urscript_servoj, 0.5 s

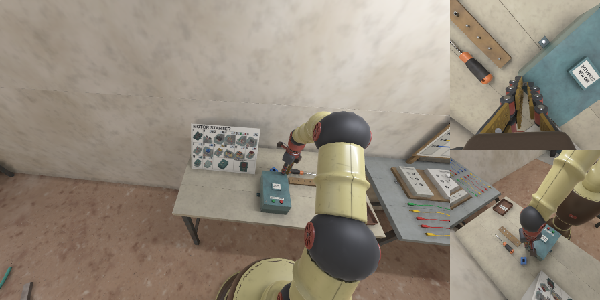R joints 18 28 32 79 0 41 122, 623 -196 123, 0 0 -100, -64 77 0, 7. Torso joints 262. Base. Camera 58 183 972, 66 -4 -75, -6 -100 0
servoj([0.3189, 0.4809, 0.5581, 1.3875, -0.0074, 0.7129, 2.1329])
rq_move(241)
set_torso([0.262])
set_base([0.000, 0.000, 0.0000])

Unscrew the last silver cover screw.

servoj([0.3219, 0.4647, 0.5653, 1.4071, -0.0002, 0.7047, 0.9479])
rq_move(255)
set_base([0.000, 0.000, 0.0001])
